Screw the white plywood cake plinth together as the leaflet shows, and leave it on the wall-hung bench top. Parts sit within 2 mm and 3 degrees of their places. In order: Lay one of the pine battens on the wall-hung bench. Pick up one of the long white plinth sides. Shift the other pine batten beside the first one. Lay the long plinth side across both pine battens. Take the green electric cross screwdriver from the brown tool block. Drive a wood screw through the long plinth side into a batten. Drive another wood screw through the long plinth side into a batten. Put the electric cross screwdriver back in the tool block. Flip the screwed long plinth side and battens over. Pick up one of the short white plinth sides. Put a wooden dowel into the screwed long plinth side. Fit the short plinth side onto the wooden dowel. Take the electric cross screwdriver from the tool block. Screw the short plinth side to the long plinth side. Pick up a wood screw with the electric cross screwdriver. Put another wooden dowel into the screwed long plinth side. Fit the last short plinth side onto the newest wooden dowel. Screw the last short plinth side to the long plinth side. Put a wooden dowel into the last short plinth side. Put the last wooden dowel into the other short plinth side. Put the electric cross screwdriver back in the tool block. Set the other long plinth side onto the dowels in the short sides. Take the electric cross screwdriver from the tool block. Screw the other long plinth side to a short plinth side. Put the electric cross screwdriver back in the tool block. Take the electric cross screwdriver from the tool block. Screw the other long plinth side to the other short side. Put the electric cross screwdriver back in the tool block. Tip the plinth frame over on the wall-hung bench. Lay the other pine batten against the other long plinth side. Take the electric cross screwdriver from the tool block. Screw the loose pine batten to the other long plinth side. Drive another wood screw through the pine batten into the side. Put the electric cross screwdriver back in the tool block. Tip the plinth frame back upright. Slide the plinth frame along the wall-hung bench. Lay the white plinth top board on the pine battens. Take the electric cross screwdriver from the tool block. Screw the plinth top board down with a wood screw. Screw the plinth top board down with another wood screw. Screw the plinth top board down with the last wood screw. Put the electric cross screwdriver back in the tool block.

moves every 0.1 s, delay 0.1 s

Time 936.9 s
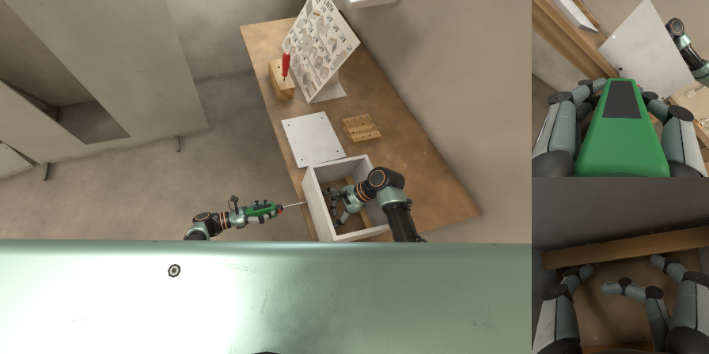C565 R554690307453588490490506599046t500453645i512549646m488483619e581625234 L505690308597500524517429432035t500527645i512475646m488475646e444628244

L514498501
L515498501
hold
L515499501
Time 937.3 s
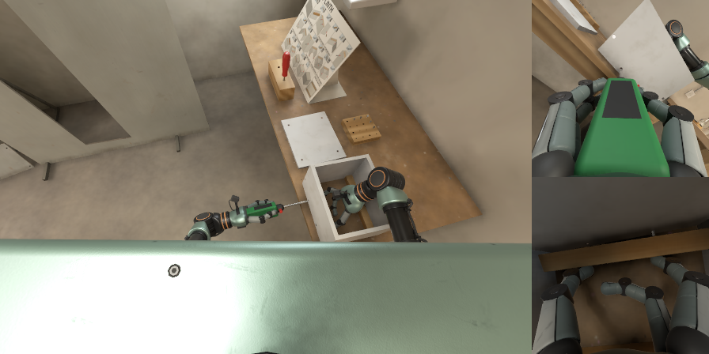C565 R555690307453588490490506599046t500453645i512549645m488483619e581625234 L505690308597499524517429431035t500527645i512475646m488475646e445628245

hold
L515499502
L515499502
L515499502
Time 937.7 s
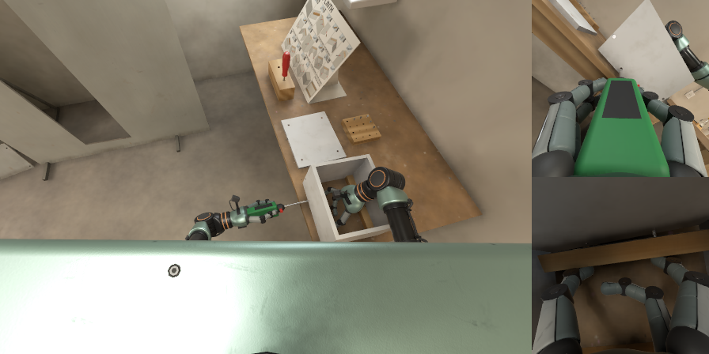C565 R555690307453588490491506599046t500454645i512550645m488483619e582625234 L506690309597499524516429431035t500527645i512475646m488475646e445628245

L515499501
L516499501500501502500
hold
hold
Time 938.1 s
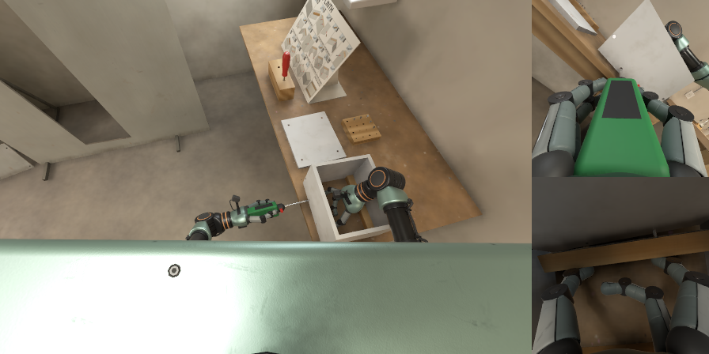C565 R555690307454588490491507599046t500454645i512550645m488483619e582625234 L506690309597498524516429431035t500527645i512475646m488475646e445628246

L516499501
hold
hold
L516499501
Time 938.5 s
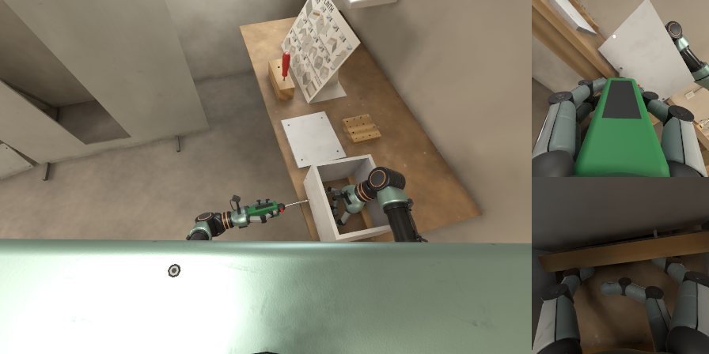C565 R555690307454588490491507599046t500454645i512550645m488483619e582625234 L506690309597498525516429431035t500527645i512475646m488475646e445628246

hold
hold
hold
L516500501
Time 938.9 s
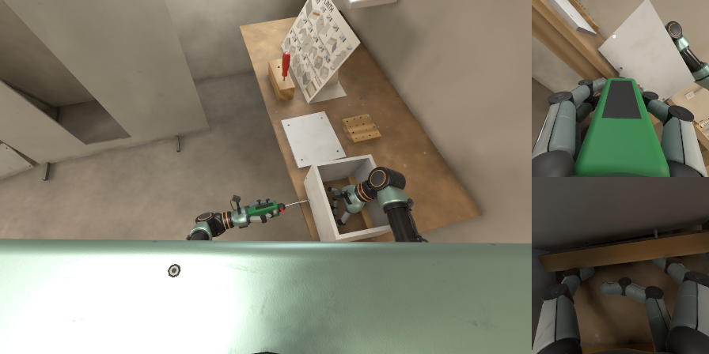C565 R555690307454588490491507599046t500454645i512550645m488483619e582625234 L506690309597498525516429431035t500527645i512475646m488475646e445628246

R500499499500500500500 L500499499500500500500
hold
Ri500497501
hold
